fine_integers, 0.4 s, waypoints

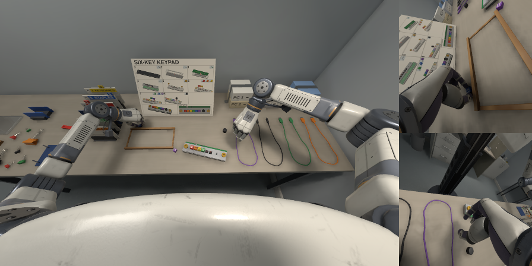R 437 -200 92, 0 0 -100, -82 57 0, 16, tips 14 25 124, 15 69 125, 6 44 74, -10 40 66, -22 39 59. L 557 341 15, 23 9 -97, -35 93 0, 4, tips 15 -33 123, 16 -61 124, 7 -43 73, -10 -40 65, -21 -39 58. Base. Head 0 58. Camera 119 0 628, 53 0 -85, 0 -100 0
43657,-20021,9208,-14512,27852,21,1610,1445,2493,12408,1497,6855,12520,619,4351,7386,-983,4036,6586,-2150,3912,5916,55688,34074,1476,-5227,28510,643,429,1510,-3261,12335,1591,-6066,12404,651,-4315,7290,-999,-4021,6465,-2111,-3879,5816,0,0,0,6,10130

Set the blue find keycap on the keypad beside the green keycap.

43661,-20025,9210,-14512,27852,22,1605,1458,2432,12409,1483,6801,12515,604,4368,7367,-985,4038,6602,-2076,3925,5829,55350,33373,2892,-5615,28533,705,0,1587,-4306,12029,1704,-5022,12110,654,-4318,6864,-996,-4016,6042,-2003,-3983,5396,-1,21,-1,22,10129
